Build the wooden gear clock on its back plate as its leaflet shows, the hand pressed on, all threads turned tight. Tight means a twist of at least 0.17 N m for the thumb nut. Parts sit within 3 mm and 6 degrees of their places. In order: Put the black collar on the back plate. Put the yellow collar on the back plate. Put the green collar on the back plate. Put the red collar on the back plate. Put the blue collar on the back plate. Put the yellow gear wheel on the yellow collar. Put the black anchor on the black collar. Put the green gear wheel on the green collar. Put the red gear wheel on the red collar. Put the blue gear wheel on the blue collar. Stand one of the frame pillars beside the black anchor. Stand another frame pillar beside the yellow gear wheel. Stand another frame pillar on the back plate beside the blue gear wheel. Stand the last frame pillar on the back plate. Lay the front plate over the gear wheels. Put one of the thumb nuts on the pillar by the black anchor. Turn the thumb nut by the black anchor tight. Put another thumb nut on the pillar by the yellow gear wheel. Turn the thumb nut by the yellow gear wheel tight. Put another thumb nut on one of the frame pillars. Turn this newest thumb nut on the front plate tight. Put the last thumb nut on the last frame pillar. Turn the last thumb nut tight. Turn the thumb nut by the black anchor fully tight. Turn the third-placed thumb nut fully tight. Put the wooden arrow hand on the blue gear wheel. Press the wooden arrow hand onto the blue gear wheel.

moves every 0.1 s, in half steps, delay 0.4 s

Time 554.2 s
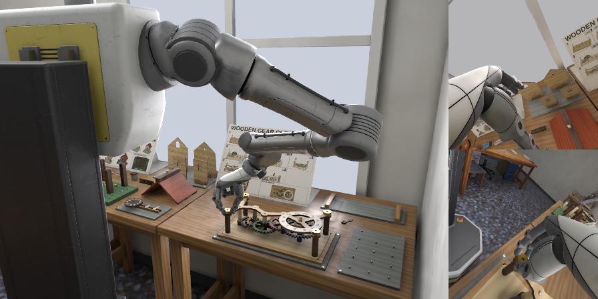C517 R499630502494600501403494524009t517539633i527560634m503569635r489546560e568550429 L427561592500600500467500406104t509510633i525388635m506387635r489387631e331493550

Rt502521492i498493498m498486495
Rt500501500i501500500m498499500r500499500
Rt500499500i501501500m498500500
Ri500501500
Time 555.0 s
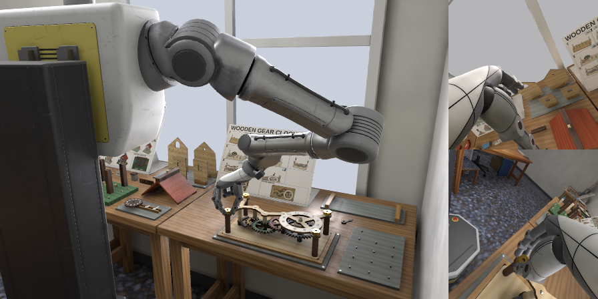C517 R498630502494600500403494525014t516536634i527562634m510572636r489546560e568550428 L427561593500600500467500406104t509510633i525388635m506387635r489387631e331493550

Rt498489500i500513501m498506500
Rt499494501i498510501m497501500r500499506
R501484497t500499501i498502501m498498501r500499506
R500458496m499496500r500499506
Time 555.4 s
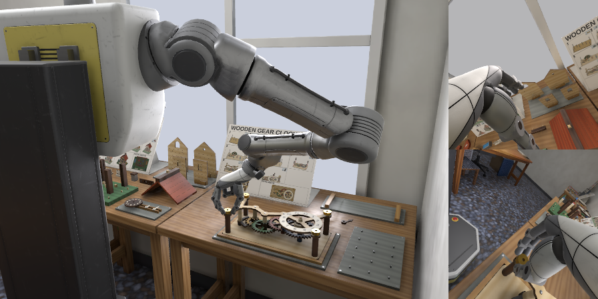C517 R498630503494600501403494525028t515530633i527570634m509577635r489545562e568550428 L427561593500600500467500406104t509510633i525388635m506387635r489387631e331493550

R524448494500506500500i500497500m500497500
R566464492499516498500t500501500
R604484489498526496500
R623494488498530494500
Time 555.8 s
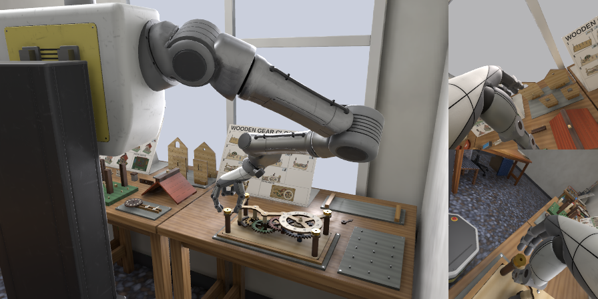C517 R499625503494600501403494525033t515526634i525575636m507576636r489543570e569548428 L427561593500600500467500406104t509510633i525388635m507387635r489387631e331493550

R631498487498532494500
R632498489498532494500
R632498489498534494500
R632498489498534496500
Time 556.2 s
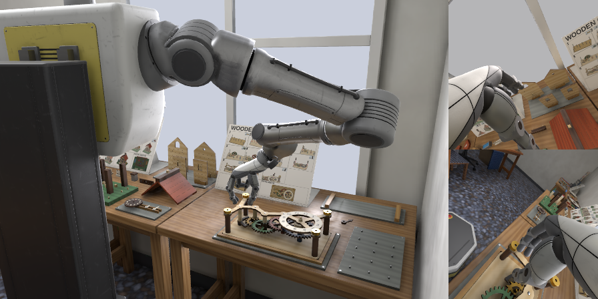C517 R517622501497600501408497540031t515527634i526574635m507575635r489543571e573537419 L427561593500600500467500406104t509510633i525388635m506387635r489387631e331493550

R632500489499532498500e506466482
R632498489499532498500
R625498489499532498500
R614498487500530500500
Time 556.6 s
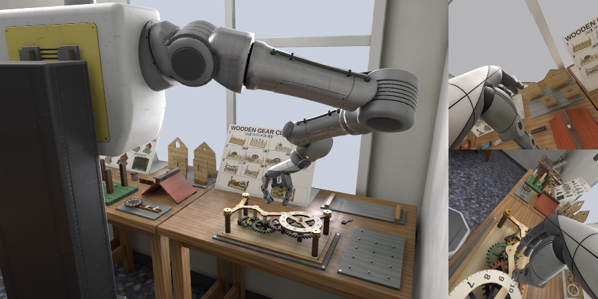C517 R545621499499600500420500560031t515527634i526574635m507575635r489543571e576527411 L427561593500600500467500406104t509510633i525388635m506387635r489387631e331493550

R587506490500522500500
R553522493499514498500
R523526497
R506514500
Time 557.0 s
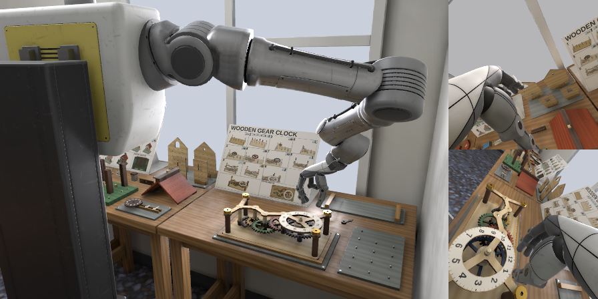C517 R573622497499600500437499578031t515527634i526574635m507575635r489543571e576523408 L427561593500600500467500406104t509510633i525388635m506387635r489387631e331493550

hold
hold
hold
hold
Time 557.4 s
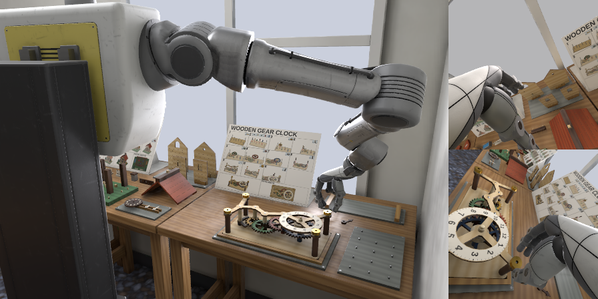C517 R578626497499600499440500580031t515527634i526574635m507575635r489543571e575527408 L427561593500600500467500406104t509510633i525388635m506387635r489387631e331493550

hold
hold
R496496500
hold
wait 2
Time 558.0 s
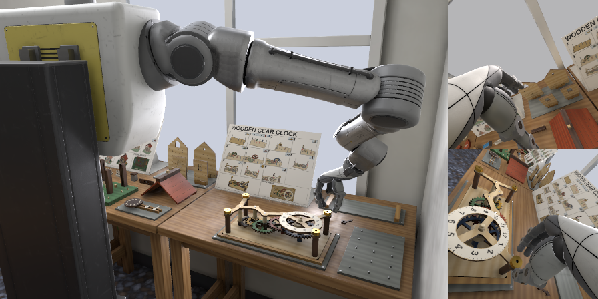C517 R578626497500600499440500580031t515527634i526574635m507575635r489543571e575527408 L427561593500600500467500406104t509510633i525388635m507387635r489387631e331493550

R497504497506502504500
R497508497511502506500
R498512496
R497512497505500502500
R497512497
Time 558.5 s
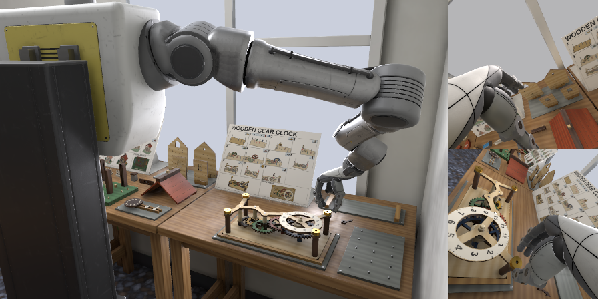C517 R578625497499600500440500580031t515527634i526574635m507575635r489543571e575527408 L427561593500600500467500406104t509510633i525388635m506387635r489387631e331493550

R497510499
R498506501
hold
hold
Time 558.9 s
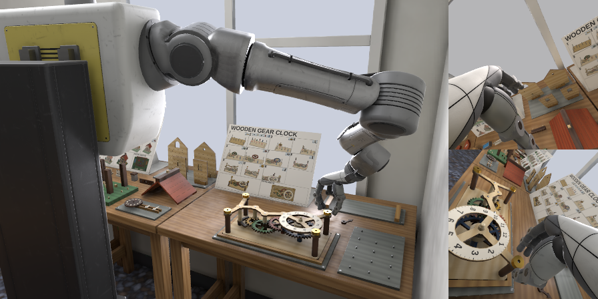C517 R578628497496600505441494581031t515527634i526574635m507575635r489543571e574531407 L427561593500600500467500406104t509510633i525388635m506387635r489387631e331493550

R497496497
hold
Rt500502500i500499500m500498500
Rt501505500i500495500m500495500
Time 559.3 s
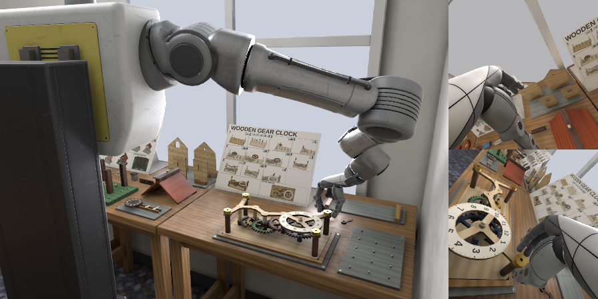C517 R578630497496600505441494581031t515527634i526574635m507575635r489543571e574532407 L427561593500600500467500406104t509510633i525388635m506387635r489387631e331493550

Rm500495500
Rt501505500i500495500m500495500
Rt501504500i500495500m500495500
Rt500499500i500495500m500495500
Rt500499500i500495500m500499500
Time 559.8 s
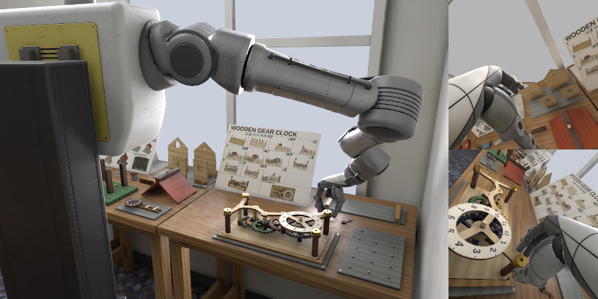C517 R578630497496600505441494581023t515531634i526570635m507571635r489543571e574532407 L427561593500600500467500406104t509510633i525388635m507387635r489387631e331493550

Rt501506498i499498499m499497498
Rt502517496i499495498m499494497r500501498
Rt503524493i498492497m499490496r500500497
Rt502518495i499493498m500492497r500500497
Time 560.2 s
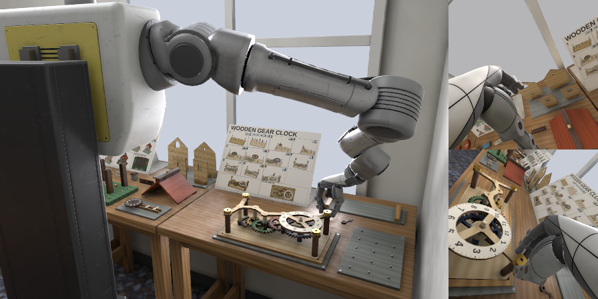C517 R578630497496600505441494581019t515531635i526567636m507567636r489543571e574532407 L427561593500600500467500406104t509510633i525388635m506387635r489387631e331493550

R497496499499502498500t501517495r500500497
Rt501516495i499492497r500500497
Rt501516495r500500497
R498498496t501517494r500501497
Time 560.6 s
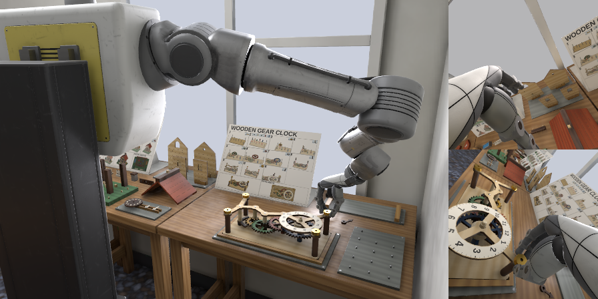C517 R578630496496600505441494581016t516534634i526567635m506567635r489543568e574532407 L427561593500600500467500406104t509510633i525388635m506387635r489387631e331493550

Rt501517494r500501497
Rt501517494m499491496r500501497
R497496499t501521493i498489496m499489495
Rt503531487i497484494m499484492r500501498
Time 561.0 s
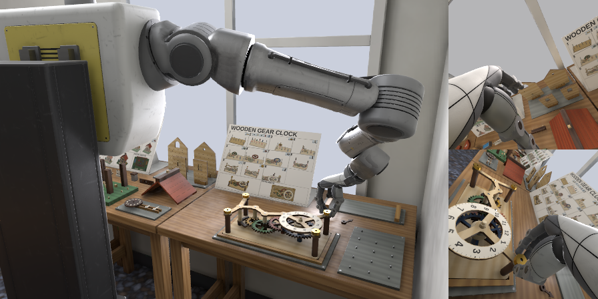C517 R578630496497600505442494581016t516534634i526567635m507567635r489544564e574531407 L427561593500600500467500406104t509510633i525388635m506387635r489387631e331493550

Rt503533486i497483494m499483492
R497496499500510500500t503533486r500501499
R497496499500520500500t503533486r500501499e504486498
R497496497500526500500t502530488i497485495m500485494
R499496498500526500500t502530488i497486495m501485493
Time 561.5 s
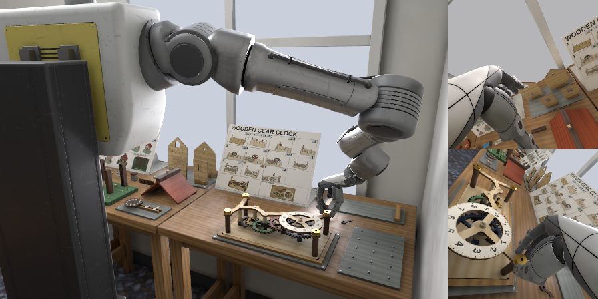C517 R578630496497600505442494581015t516535634i526566635m506566635r489546561e574531407 L427561593500600500467500406104t509510633i525388635m507387635r489387631e331493550

R499498498500518500500t502529488
Rt502529488m500484492
Rt502531487m498482492
Rt503535484i497484493m498480490
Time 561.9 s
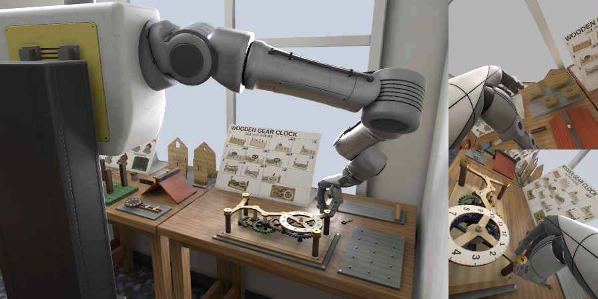C517 R578630496497600505455495589014t516535634i526564635m506567636r489546560e575527405 L427561593500600500467500406104t509510633i525388635m506387635r489387631e331493550

Rt504540480i496481492m499477489
R499498498499510498500t504540480
R499498498499522498500t504540480m497477488
R500498496499528498500t504540479i496482492
R501498497502526499500t504540479
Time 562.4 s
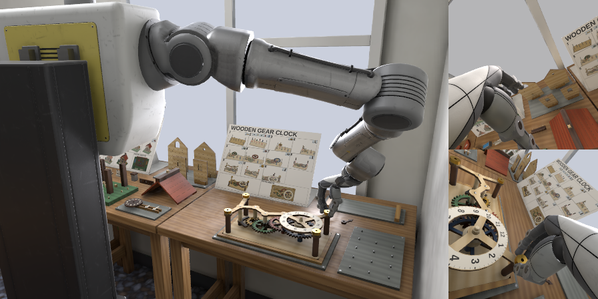C517 R578630496497600505458495591014t516536634i526564635m506568635r489546560e575527405 L427561593500600500467500406104t509510633i525388635m507387635r489387631e331493550

R502498499502516499500t504539480m498476487e503488501
Rt504539480
Rt504538480
Rt504539480
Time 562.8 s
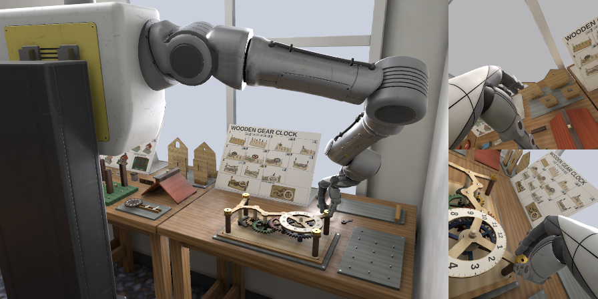C517 R577630496499600504471495596013t516536633i525563635m506568636r489546560e576522405 L427561593500600500467500406104t509510633i525388635m506387635r489387631e331493550

Rt502530487i498487495m499481491
Rt500511497i499495499m500493498
Rt500499500i500501500m499500500
Rm499500500
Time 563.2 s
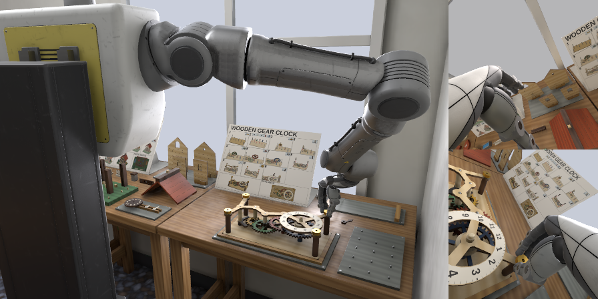C517 R577630496499600505476495597013t516536633i525564635m507568636r489546560e576521406 L427561593500600500467500406104t509510633i525388635m506387635r489387631e331493550

Rm499500499
Rt500500499i500500499m500500499
Rt500498499i499502499m500503499
R499498498t499493500i499506500m500506500r500499503
Ri500507500m500505499r500499506
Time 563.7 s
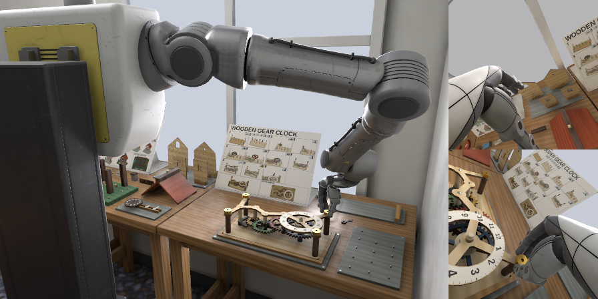C517 R578630496499600505476495597018t516534634i525566635m507570636r489546560e576521406 L427561593500600500467500406104t509510633i525388635m506387635r489387631e331493550

Rt499496501i501507501m500501500r500499507
Ri501502501r500499506
Rm500498500r500499505
Ri500498500r500498504
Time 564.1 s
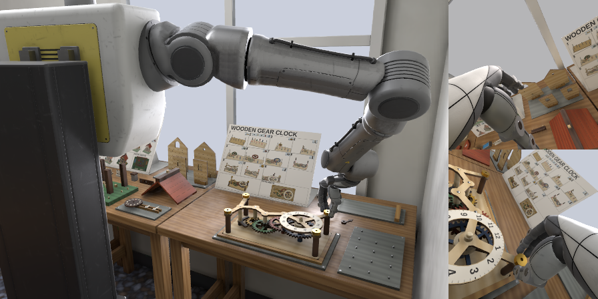C517 R578630496499600505476495597030t515528634i525573635m507575635r489545564e576521406 L427561593500600500467500406104t509510633i525388635m506387635r489387631e331493550

hold
hold
R501498497500490500500e504494520
R499498498500478500500e503504523
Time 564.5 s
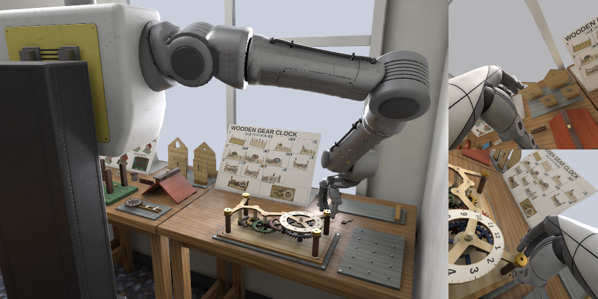C517 R578630496499600505476495597030t515528634i525574636m507574635r489544570e576521406 L427561593500600500467500406104t509510633i525388635m506387635r489387631e331493550

R497494503501470502500
R494496500501466502500
R497494499501468502500
R497496499500480500500
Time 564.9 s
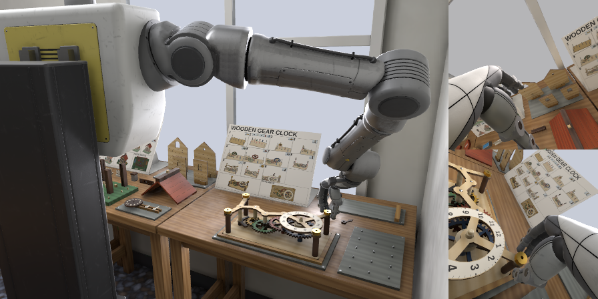C517 R579630496499600505470495595029t515528634i525573635m507573635r489543571e577521408 L427561593500600500467500406104t509510633i525388635m506387635r489387631e331493550

hold
R497498499
hold
Rt500502500i500497500m500497500
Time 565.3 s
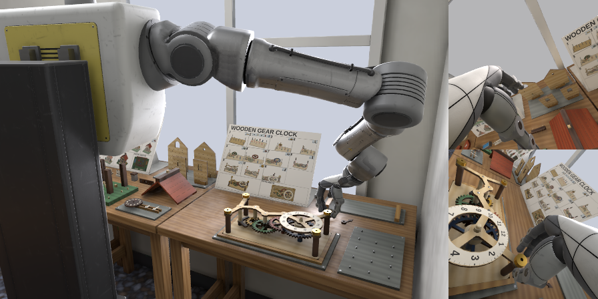C517 R578630496497600505451494587029t515528634i525573635m507573635r489543571e575527407 L427561593500600500467500406104t509510633i525388635m506387635r489387631e331493550

Rt501504500i500495500m500495500
Rt501504500i500495500
Rt501504500i500495500m500495500
Rt501504500i500495500m500495500
Ri500494500m500500499
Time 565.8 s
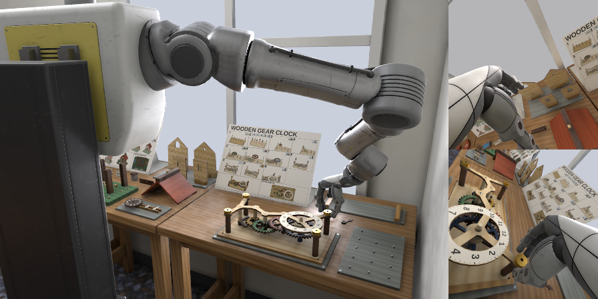C517 R578630496497600505451494587023t515530634i525570636m507570635r489543571e575527407 L427561593500600500467500406104t509510633i525388635m507387635r489387631e331493550

Ri500498499m500498499
Rt501512496i499494497m500494497r500501498
Rt502520493i498491496m499489496r500500497
Rt501516495i498492497m499492497r500500497
Rt501515496i498491498m500491497r500500497
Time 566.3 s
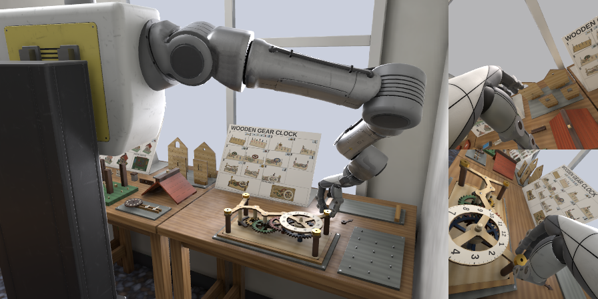C517 R578630497497600505451494587019t516532634i526567636m507568635r489543571e575527407 L427561593500600500467500406104t509510633i525388635m507387635r489387631e331493550

Rt501515496r500500497
Rt501515496r500500497
Rt501515495i499491497r500501497
Rt501516495r500501497
Rt502522492i498488496m499489495r500501497
Rt503529488i497485494m499485493r500501497
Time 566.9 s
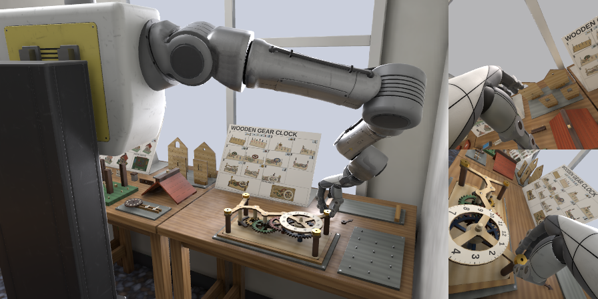C517 R578630496497600505451494587016t516534634i525566636m507567635r489543566e575527407 L427561593500600500467500406104t509510633i525388635m506387635r489387631e331493550

R499498498500504500500t503529488
R499496498500512500500t503530488i498483494m499484493r500501498
R499496498500520500500t503533485i497481493m498482492r500502499
R500498500500524500500t504537483i497479492m498479491
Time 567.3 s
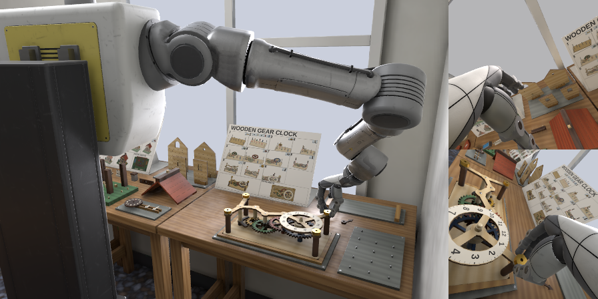C517 R578630496497600505451494587016t516534634i526566636m507567635r489545563e575527407 L427561593500600500467500406104t509510633i525388635m506387635r489387631e331493550

R502498499500522500500t505541480i496479491m499478489
Rt505540480i496479491m500477489
R502498499t505540479m498477488
Rt505541479
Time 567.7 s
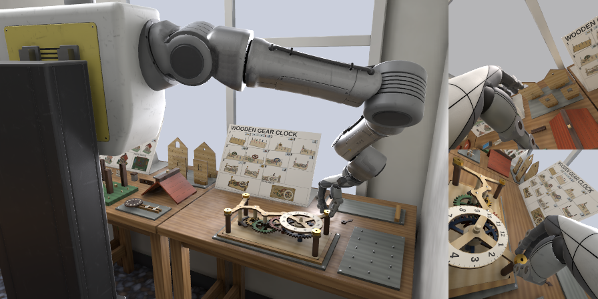C517 R578630496497600505460494591014t516536633i526565635m506567635r489546560e576524407 L427561593500600500467500406104t509510633i525388635m507387635r489387631e331493550

Rt505541479i494481491
R501498497501504497500t505540479
R503498497499512498500t506540479
R506498498499520498500t506540479m494476487e503486503
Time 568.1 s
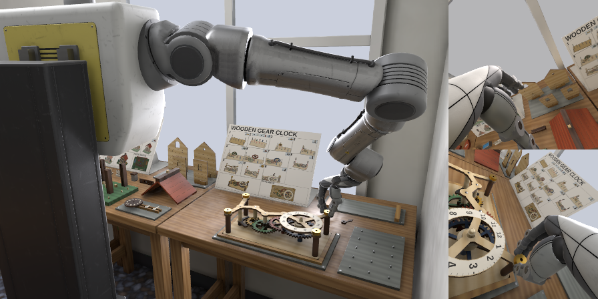C517 R578630497497600505467494594014t516535634i528564635m512568636r489547560e576522407 L427561593500600500467500406104t509510633i525388635m506387635r489387631e331493550

R504498498500522500500t506540480i496479491m494475487
R502498499503520501500t506539480
R504498498502514499500t506539480i495480492
Rt506539480m499479489
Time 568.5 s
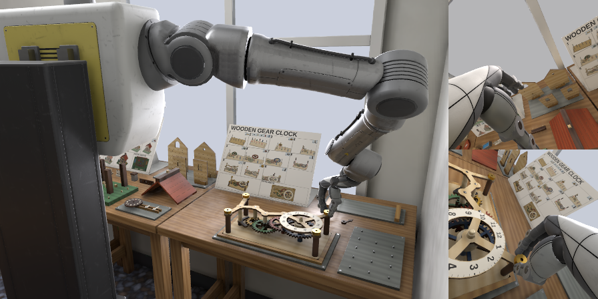C517 R578630496498600505474495596014t516536633i526565635m511568636r489547560e577520408 L426561593500600500467500406104t509510633i525388635m506387635r489387631e331493550

Rt506539480i493479491
Rt506538480i495477489m502482490
R503496501500502500500t505538480i496476489m506485492
R503498501500510500500t505538480
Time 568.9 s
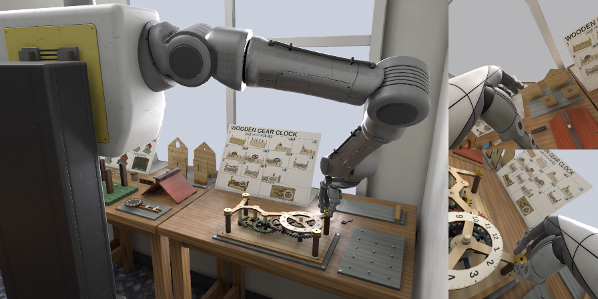C517 R578630496498600506483494598011t516537633i527565636m503564634r489547560e575525402 L427561592500600500467500406104t509510633i525388635m507387635r489387631e331493550

R501498502500520500500t505538480m503483491
R497496499502526499500t505539480
R497498497502524499500t505538480
R497498499502516499500t505538480
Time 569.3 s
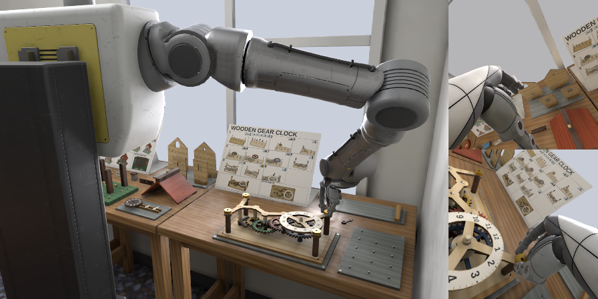C517 R578630496499600505485494599011t516537633i529565635m506564634r489547560e574526401 L427561593500600500467500406104t509510633i525388635m506387635r489387631e331493550

Rt505538481m500481490
Rt505538481
Rt505538480
Rt503530487i493482493m503485493
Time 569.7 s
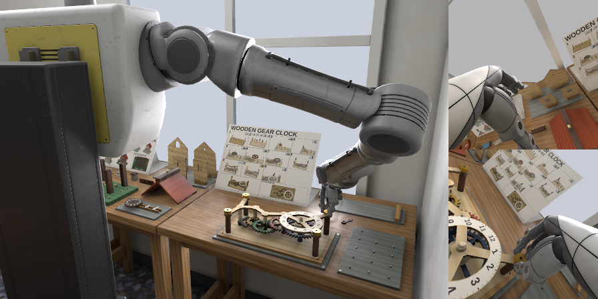C517 R578630496499600506500494600011t516537633i530564635m505565635r489547560e569537393 L427561592500600500467500406104t509510633i525388635m506387635r489387631e331493550

Rt501510497i497494498m502496498
Rt500499500i500499500m501502501
Ri500500499m499501500
Rt500500499m500501500
